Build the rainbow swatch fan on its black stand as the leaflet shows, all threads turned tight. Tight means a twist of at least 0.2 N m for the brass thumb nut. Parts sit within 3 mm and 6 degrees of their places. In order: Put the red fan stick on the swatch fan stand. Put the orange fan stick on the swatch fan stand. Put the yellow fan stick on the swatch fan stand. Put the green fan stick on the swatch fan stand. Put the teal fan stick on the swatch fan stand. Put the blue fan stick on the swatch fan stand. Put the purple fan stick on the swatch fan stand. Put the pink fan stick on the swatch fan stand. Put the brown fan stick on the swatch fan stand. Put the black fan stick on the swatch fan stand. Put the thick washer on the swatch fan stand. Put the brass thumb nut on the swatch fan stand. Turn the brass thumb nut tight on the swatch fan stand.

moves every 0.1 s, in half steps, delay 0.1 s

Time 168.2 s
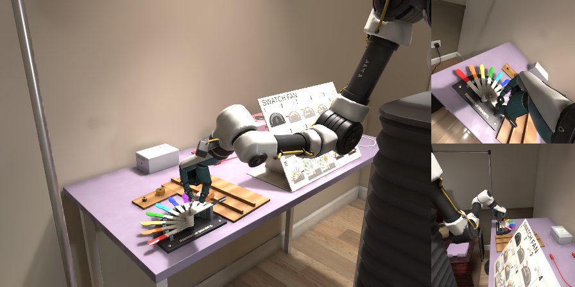C521 R487610442500600500416500555008t515529624i515561625m507544569r490541561l479540555e579577465

hold
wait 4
R499498498
hold
hold
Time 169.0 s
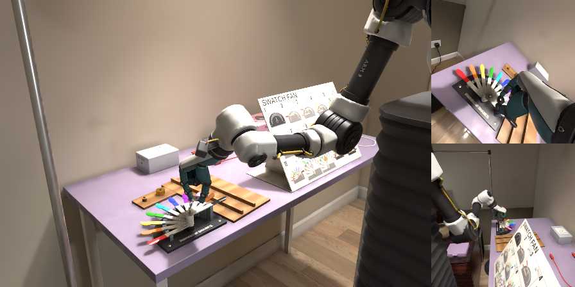C521 R487610442500600500416500555008t515529624i515561625m507544569r490541561l479540555e578577465

R501498498
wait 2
R494500485
R484506473
R481506468
